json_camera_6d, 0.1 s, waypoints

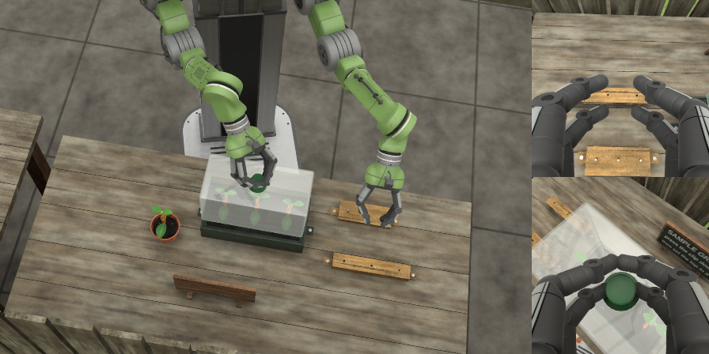R -13 12 1713, 34 83 44, -83 49 -28, 0, tips 18 -8 141, 18 3 140, -18 19 146, -18 -19 146. L 273 104 1750, -15 93 34, -99 -16 3, 24, tips 18 20 147, 18 -20 147, -18 -20 146, -18 20 146. Base. Camera 1817, 4 -44 -90
{"right": {"position": [-0.013, 0.012, 1.713], "rotation": [0.447, 0.270, -0.853, -0.828, 0.486, -0.280], "gripper": 0.000, "thumb": [0.018, -0.008, 0.141], "index": [0.018, 0.003, 0.140], "middle": [-0.018, 0.019, 0.146], "ring": [-0.018, -0.019, 0.146]}, "left": {"position": [0.273, 0.104, 1.750], "rotation": [-0.083, 0.333, -0.939, -0.986, -0.165, 0.029], "gripper": 0.024, "thumb": [0.018, 0.020, 0.147], "index": [0.018, -0.020, 0.147], "middle": [-0.018, -0.020, 0.146], "ring": [-0.018, 0.020, 0.146]}, "base": [0.000, 0.000, 0.000]}

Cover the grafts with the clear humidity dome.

{"right": {"position": [-0.014, 0.019, 1.727], "rotation": [0.426, 0.280, -0.860, -0.844, 0.465, -0.267], "gripper": 0.000, "thumb": [0.018, -0.012, 0.143], "index": [0.018, 0.007, 0.142], "middle": [-0.018, 0.004, 0.140], "ring": [-0.018, -0.004, 0.141]}, "left": {"position": [0.273, 0.105, 1.750], "rotation": [-0.083, 0.338, -0.937, -0.986, -0.162, 0.029], "gripper": 0.024, "thumb": [0.018, 0.020, 0.147], "index": [0.018, -0.020, 0.147], "middle": [-0.018, -0.020, 0.146], "ring": [-0.018, 0.020, 0.146]}, "base": [0.000, 0.000, 0.001]}
